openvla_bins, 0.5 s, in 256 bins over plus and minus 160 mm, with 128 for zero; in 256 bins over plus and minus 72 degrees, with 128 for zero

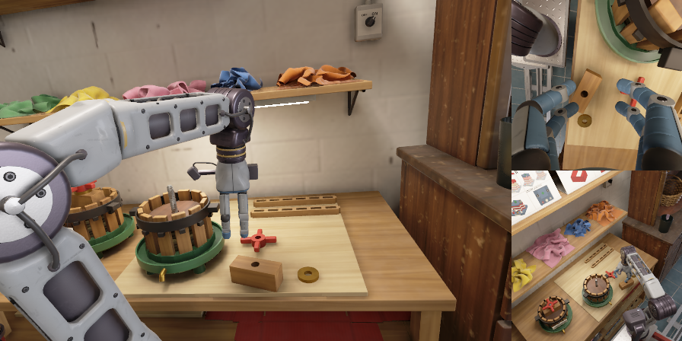R -46 115 659, 2 93 36, -10 -36 93, 56, tips 19 -36 146, 18 36 147, -18 36 147, -18 -36 147. Base. Camera 458, -11 -95 -31

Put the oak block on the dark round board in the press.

156 173 126 126 173 137 122 128 127 128 128 128 128 128 128 128 128 128 128 128 128 128
